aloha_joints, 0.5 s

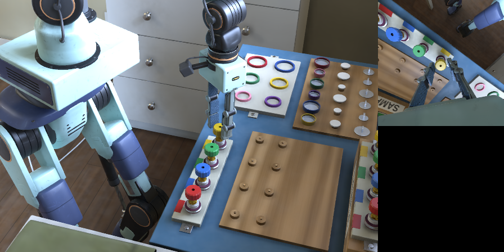R joints -46 28 -27 129 27 28 106, 373 134 79, 0 0 -100, -95 32 0, 40. Torso joints 373. Base. Camera 949 -699 873, -49 61 -62, 78 63 0
[-0.795, 0.485, -0.477, 2.254, 0.468, 0.491, 1.843, 0.29, 0.373, 0.000, 0.000, 0.000]

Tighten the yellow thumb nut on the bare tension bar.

[-0.551, 0.445, -0.203, 2.254, 0.203, 0.454, 0.999, 0.29, 0.373, 0.000, 0.000, 0.000]
